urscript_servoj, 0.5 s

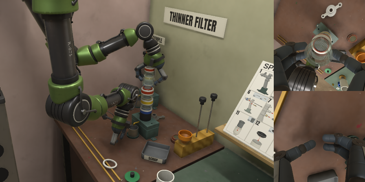R joints -26 -3 86 1 -112 -14, 356 -58 25, 7 23 -97, 78 59 20, 13, tips 0 -16 129, 12 15 130, -12 15 130. L joints -30 19 99 7 -89 155, 527 -29 266, -3 21 -98, 57 -80 -19, 49, tips 0 34 131, 12 -33 132, -12 -32 132. Torso joints 774. Base. Camera -112 -847 695, 52 74 -42, 83 -56 5
servoj([-0.4584, -0.0607, 1.4996, 0.0131, -1.9522, -0.2472]) # right
rq_move(228) # right
set_thumb([0.000, -0.016, 0.129]) # right
set_index([0.012, 0.015, 0.130]) # right
set_middle([-0.012, 0.015, 0.130]) # right
servoj([-0.5301, 0.3243, 1.7319, 0.1271, -1.5554, 2.7089]) # left
rq_move(155) # left
set_thumb([0.000, 0.034, 0.131]) # left
set_index([0.012, -0.033, 0.132]) # left
set_middle([-0.012, -0.032, 0.132]) # left
set_torso([0.774])
set_base([0.000, 0.000, 0.0000])

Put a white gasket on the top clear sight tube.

servoj([-0.5186, -0.1237, 1.5525, -0.2195, -1.9517, -0.6417]) # right
rq_move(185) # left
set_thumb([0.000, 0.028, 0.129]) # left
set_index([0.012, -0.027, 0.131]) # left
set_middle([-0.012, -0.028, 0.131]) # left
